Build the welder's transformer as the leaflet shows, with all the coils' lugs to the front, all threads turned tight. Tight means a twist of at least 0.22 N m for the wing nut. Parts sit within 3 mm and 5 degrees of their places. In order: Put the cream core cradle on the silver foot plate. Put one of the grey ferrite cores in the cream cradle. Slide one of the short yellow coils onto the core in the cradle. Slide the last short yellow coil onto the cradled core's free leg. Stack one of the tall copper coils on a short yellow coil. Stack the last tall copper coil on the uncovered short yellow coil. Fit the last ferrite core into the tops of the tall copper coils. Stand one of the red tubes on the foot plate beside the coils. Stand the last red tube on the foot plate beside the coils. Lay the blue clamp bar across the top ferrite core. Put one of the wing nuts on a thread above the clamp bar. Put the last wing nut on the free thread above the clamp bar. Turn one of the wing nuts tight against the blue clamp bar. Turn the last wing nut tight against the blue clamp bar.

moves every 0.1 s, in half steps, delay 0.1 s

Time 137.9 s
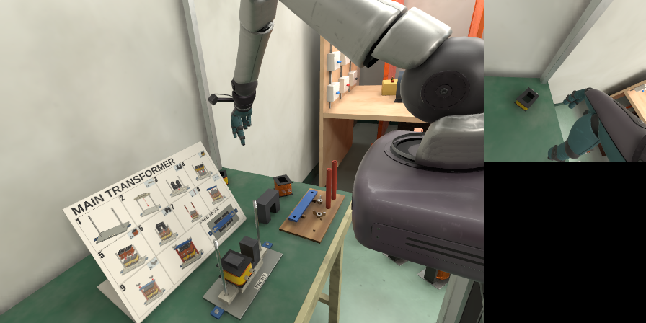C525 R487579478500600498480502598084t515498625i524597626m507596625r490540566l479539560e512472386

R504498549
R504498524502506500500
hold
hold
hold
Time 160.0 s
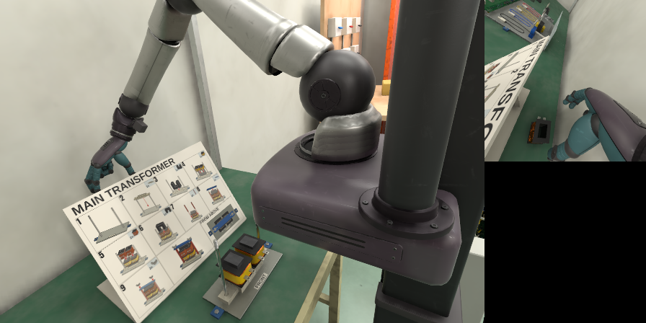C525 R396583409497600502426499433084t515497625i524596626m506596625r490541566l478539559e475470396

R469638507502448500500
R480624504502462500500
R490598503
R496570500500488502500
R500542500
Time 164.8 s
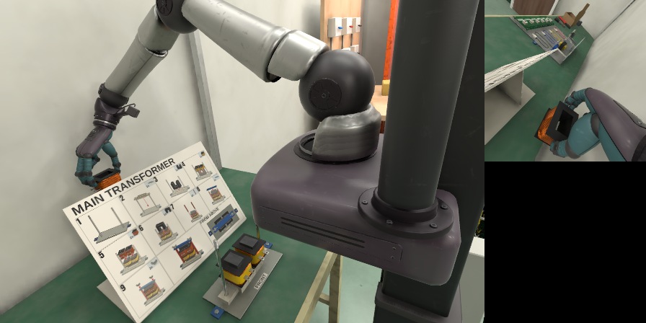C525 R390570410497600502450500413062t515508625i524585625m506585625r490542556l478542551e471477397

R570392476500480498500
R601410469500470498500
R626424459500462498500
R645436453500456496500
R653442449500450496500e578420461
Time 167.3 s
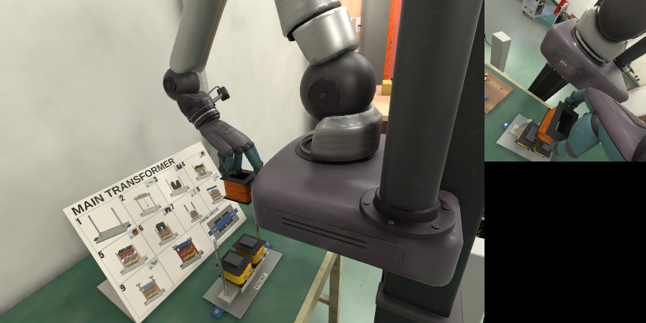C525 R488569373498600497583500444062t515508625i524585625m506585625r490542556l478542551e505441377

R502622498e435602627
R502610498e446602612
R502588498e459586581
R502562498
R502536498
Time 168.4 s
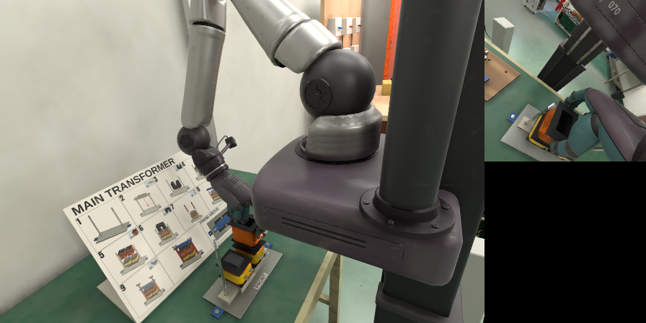C525 R488598373498600497582500443062t515508625i524585625m506585625r490542556l478542551e489464404

R500508498
R500514500
R500518500
R502520500
R502514500
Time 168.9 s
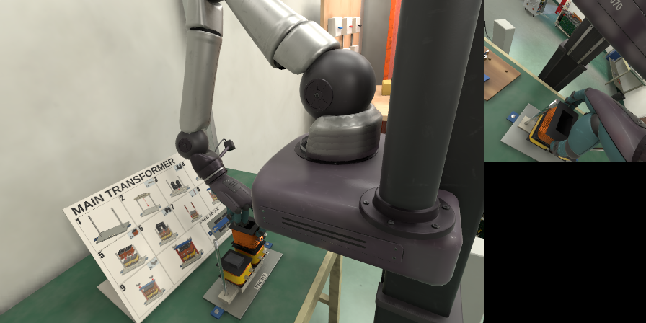C525 R488600373500600497583498444062t515508625i524585625m506585625r490542556l478542551e487466404

hold
hold
hold
R502500498t500517499i500491500m500490499r500501500
Rt500506500i500497500m500497500
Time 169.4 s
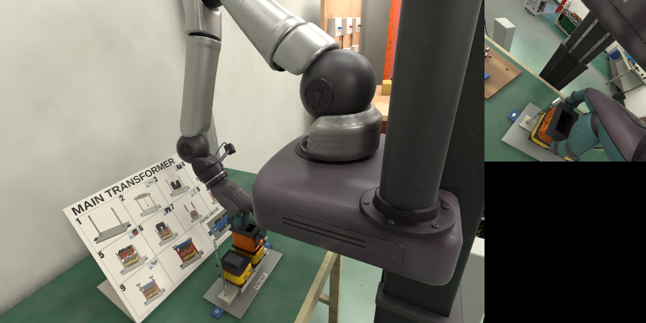C525 R488602373500600497583499444062t515508625i524585625m506585625r490542556l478542551e485468405

Rt500499500i500501500m500501500r500499500
Rt500497500i500503500m500503500r500499500
R502500500t500495500i500505500m500505500
Rt500492500i500509500m500509500r500499504l500499504
Rt500494500i500507500m500507500l500499503
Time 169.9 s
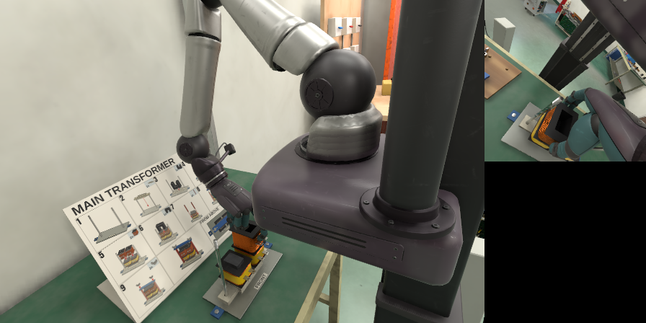C525 R488602373500600497583499444071t515503625i524589626m507589625r490542556l478542551e485468405

Rt500497500r500499507l501498506
Rl500499503
Rr500500503l500500503
Rr500500502l500500502
Rr500500502
Rr500500502
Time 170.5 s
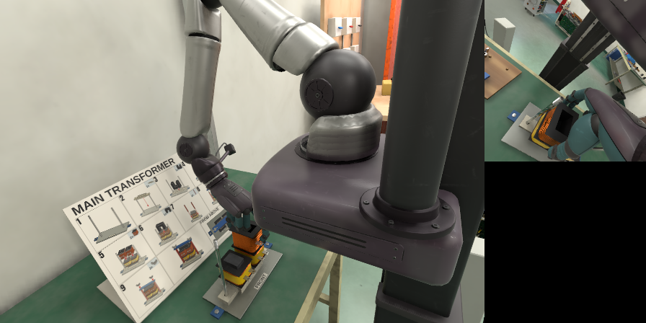C525 R488602373500600497583499444081t515498625i524595626m507595625r490540564l478540558e485468405

Rr500500502l501500501
hold
R502498500
R502488500l500499501
R504474500502500502500t500499500i500501500m500501500
R506456499
R508444499504500504500
R508442499504500504500
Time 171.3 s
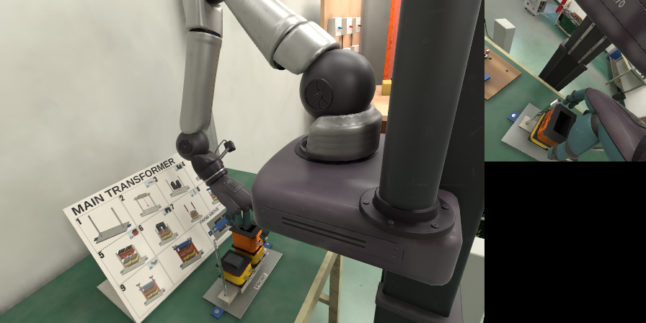C525 R488599373499600498583499444083t515498625i524596626m507596625r490540566l478539560e487465404

R508450499504500504500
R506466501
hold
R502492500
hold
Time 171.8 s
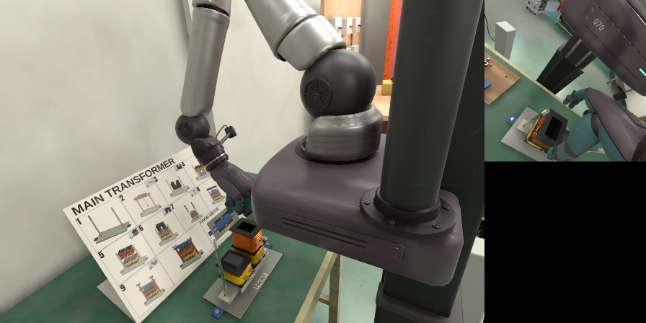C525 R489591373497600500583502444083t515497625i524596626m507596625r490540566l478539560e494457400

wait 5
R502500498
hold
hold
B496500500
B485498500
B470496500
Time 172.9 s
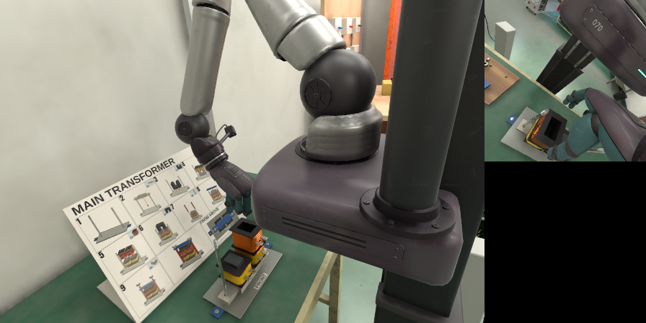C525 R489591372497600500583502444083t515497625i524596626m507596625r490540566l478539560e495457399

B456493500
B445492501
B440491501
B441492501
B447492500
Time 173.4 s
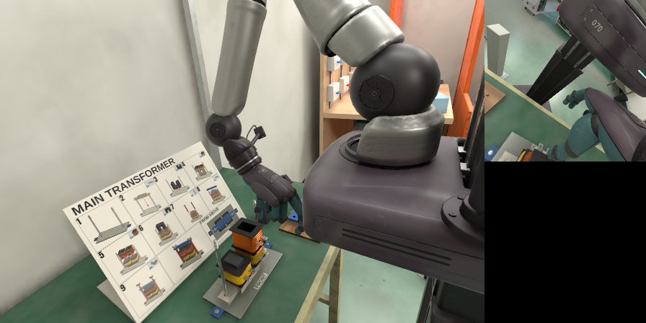C525 R510591362497600500583502444083t515497625i524596626m507596625r490540566l478539560e515457389

B456494500
B470496500
B486498501
hold
hold
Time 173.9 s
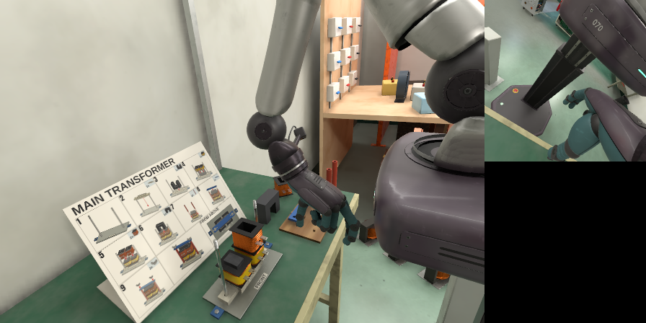C525 R529590352497600500583503444083t515497625i524596626m507596625r490540566l478539560e533457380

hold
hold
R504498498
hold
hold
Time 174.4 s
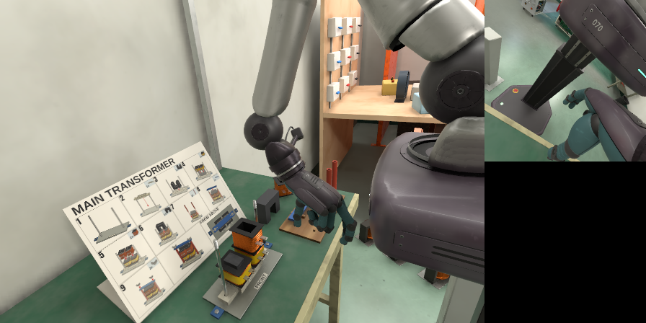C525 R527591353497600500583502444083t515497625i524596626m507596625r490540566l478539560e532457380

R501500512500512500500
R502502526500528500500
R499506552498554500500
R499508576498580500500
R497510600498604500500
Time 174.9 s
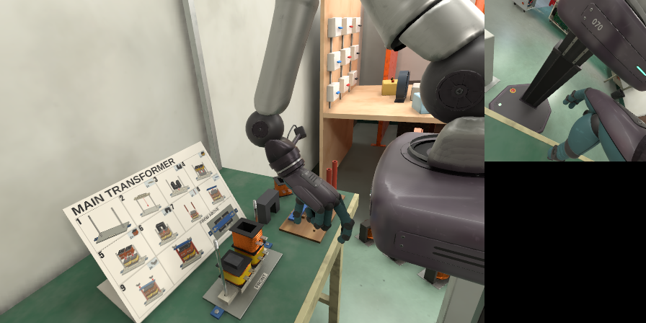C525 R527591356497600500576502435083t515497625i524596626m507596625r490540566l478539560e535457383

R496512614498620500500
R497512624498628500500
R497514626496630500500e603522559
R497516628498632500500e600522549
R495518626498632502500e597524543
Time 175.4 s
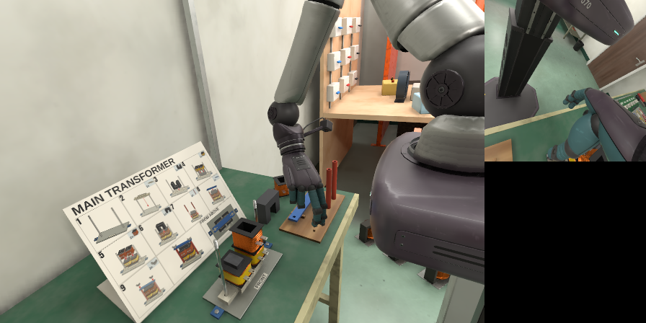C525 R526593377498600500511500401083t515497625i524596626m507596625r490540566l478539560e553461396

R495520626498632500500
R495520628498632500500
R495522628498632500500
R495522628500634500500
R495522626500634500500e587530518
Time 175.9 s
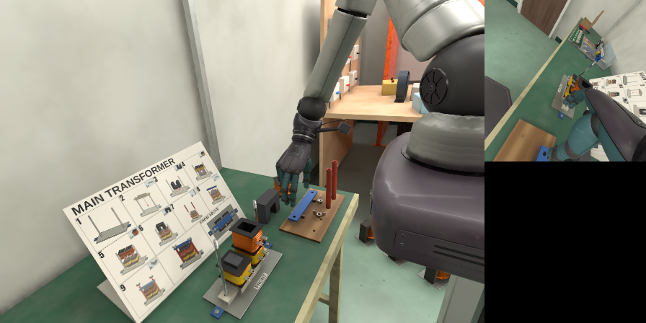C525 R525597401499600500431499428083t515497625i524596626m507596625r490540566l478539560e571466403

R495522626500634500500e589536516
R495524624500632500500
R493526624500632500500
R496528614498626500500e691646521
R496526610498622498500e689686517
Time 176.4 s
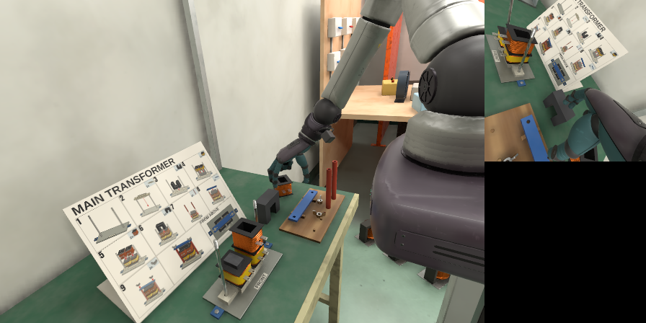C525 R524602426499600501400499508083t515497625i524596626m507596625r490540566l478539560e589474407

R496520612498622500500
R493518622502626500500
R493520622504626500500e530676521
R492524614504618500500e481640528
R492524590504596498500e459602531
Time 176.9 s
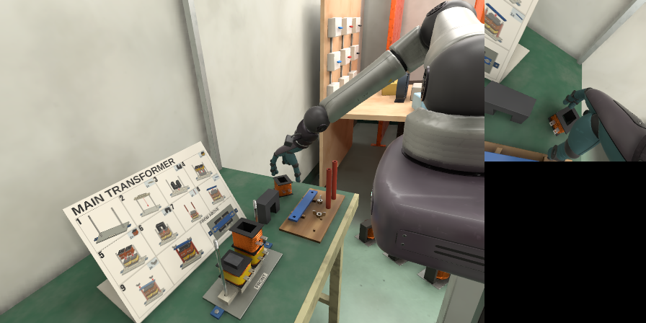C525 R524608448500600498437501578083t515497625i524596626m507596625r490540566l478539560e614507410

R492520564504570498500
R493514538504542498500
R492506517504522500500
hold
R498498500
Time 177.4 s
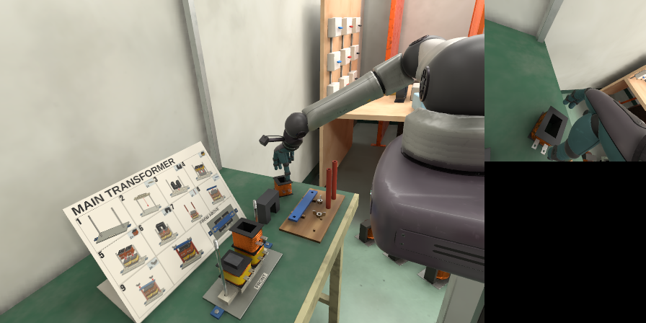C525 R523612461500600499479501598083t515497625i524596626m507596625r490540566l478539560e608521414

hold
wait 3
R498498496
R496498496
hold
hold
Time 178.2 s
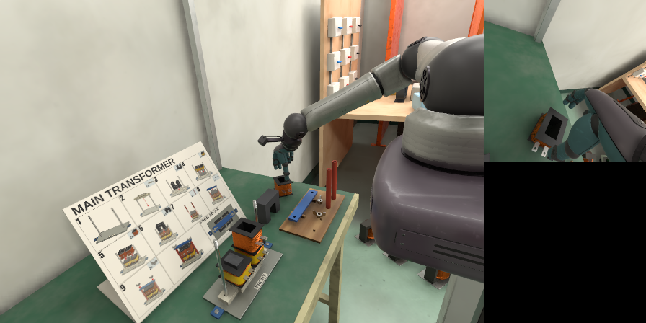C525 R522612461500600500480500598083t515497625i524596626m507596625r490540566l478539560e608521415

hold
R500504498
R500514498
R500534498
R500550498t500504500i500496500m500495500e492538501
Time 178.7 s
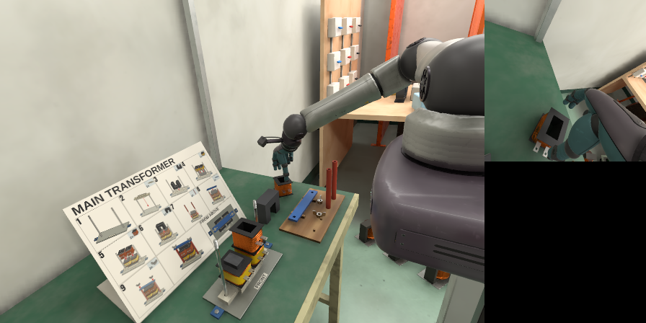C525 R522613461500600500480500598083t515497625i524596626m507596625r490540566l478539560e607522415

R500552498
R500542498t500504500i500496500
R500526498t500504500i500496500m500495500
R500514496t500504500i500496500m500495500
Rt500504500i500496500m500495500
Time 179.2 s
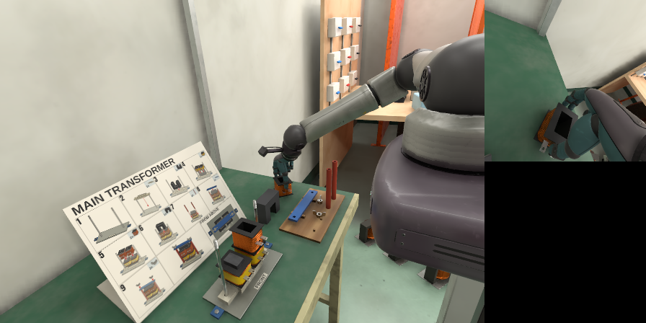C525 R522622461500600500480500598072t515503625i524590626m507589625r490540566l478539560e606527415

Rt500499500i500496500m500495500
Ri500496500m500495500
Ri500496500m500495500
Ri500496500m499500500
Ri500495500
Ri499500500m500501500
Rt500508500i499497500m500495499r500500499l501501499
Rt500518500i499492499m500490498r500500497l501500497
Rt501525499i499488499m500487498
Rt501523499m500488498r500500497l501500497
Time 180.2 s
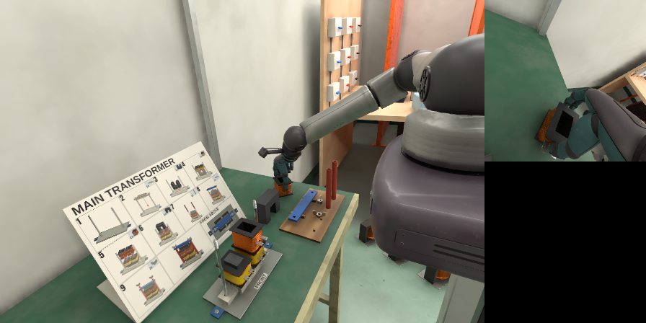C525 R522622461500600500480500598063t515505625i523583625m506583625r490540564l479539558e606528415

Rt501524498i499487498m500487497r500500497l501500497
Ri499487499
Rr500500497l500500498
R502494498r500500497l500500498
R502484498
R500468496r500501497l500501498
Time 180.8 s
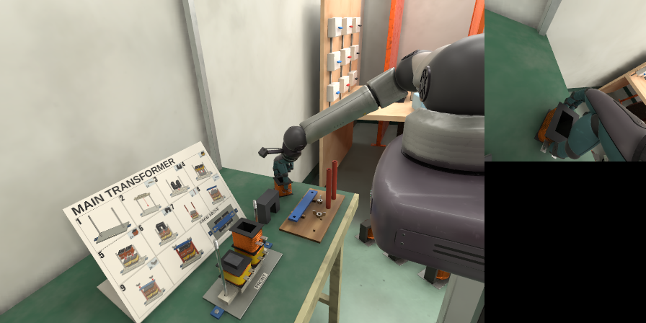C525 R522622461500600500480500598062t515505625i523582625m506582625r490540560l479539554e606528415

R499440494500498500500e510460499
R495412488500496500500e512444499
R489394467498490498500
R479382444498482498500r500501499l500501499e517418491
R468384413498472498500e515416489
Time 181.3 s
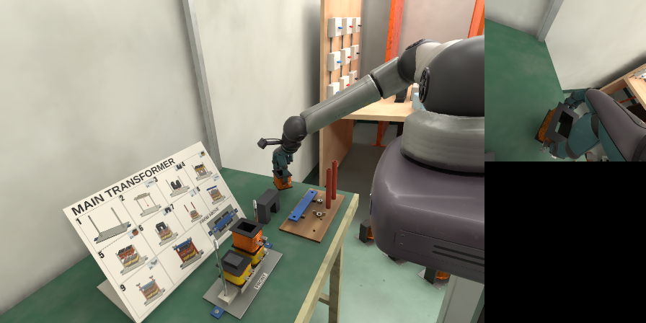C525 R521612460500600500479500598062t515505625i523582626m506582625r490541557l479540552e607521415

R458388390496462498500e511420487
R453394373496458498500m499487498r499502499l500501500
R450400365496456498500
R446404359496458498500e483424490
R443410354496462498500e472438498
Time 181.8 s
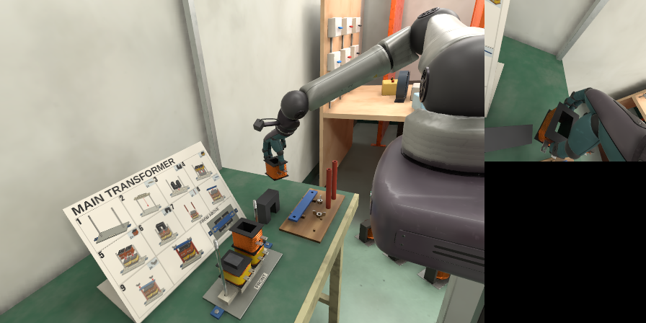C525 R514591441502600498458502591062t515505625i523582626m506582625r490543556l478542551e609505412

R441420350496472498500e455448504
R441428348498480500500e439456511
R439434346498486500500e418460515
R437436344498490500500e402464517
R437438344498490500500e386464516
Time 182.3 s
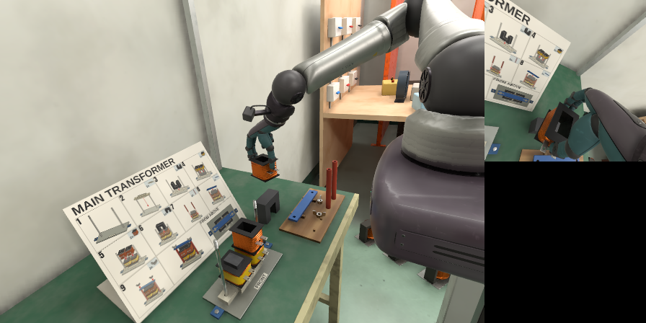C525 R502577413503600497441504581062t515505625i523582626m506582626r490543556l478542551e600495413

R437442344498490500500e374466513
R437448344500486502500e363468506
R437460344500480502500e356476499
R439482348502470504500e354490493
R440508356503462506500e358508494
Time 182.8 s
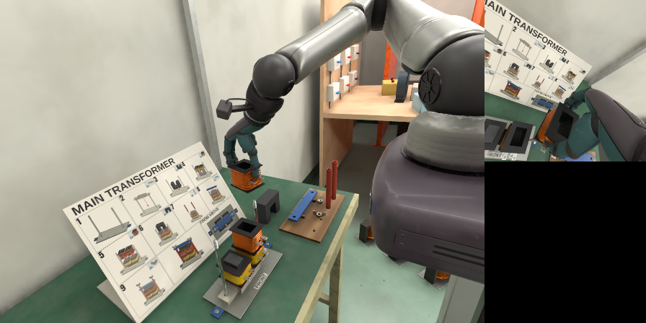C525 R489567384503600497435504576062t515505625i523582626m506582626r490543556l478542551e576489416

R449538377503460506500e370528493
R458568402503462506500e386548494
R474594435502472504500e410566498
R487614463e431578504
R497620484e446584503
